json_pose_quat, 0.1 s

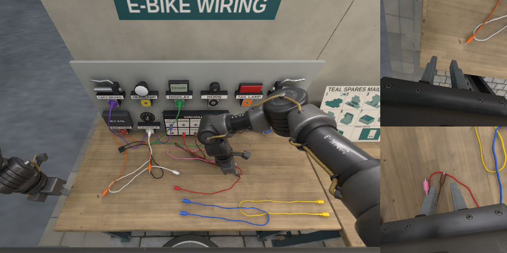R 453 -192 884, -1 -46 -89, -100 2 0, 28. L 326 469 950, 9 -2 -100, -4 -100 1, 28. Base. Head 0 52. Camera 125 2 1594, 62 0 -78, 0 -100 0
{"right": {"position": [0.453, -0.192, 0.884], "rotation": [0.169, 0.680, -0.694, 0.165], "gripper": 0.028}, "left": {"position": [0.326, 0.469, 0.950], "rotation": [0.007, 0.999, -0.022, 0.046], "gripper": 0.028}, "base": [0.000, 0.000, 0.000], "head": [0.000, 0.900]}

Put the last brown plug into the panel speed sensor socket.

{"right": {"position": [0.462, -0.190, 0.868], "rotation": [0.206, 0.628, -0.730, 0.175]}, "left": {"position": [0.321, 0.489, 0.952], "rotation": [0.004, 0.998, -0.048, 0.050]}}
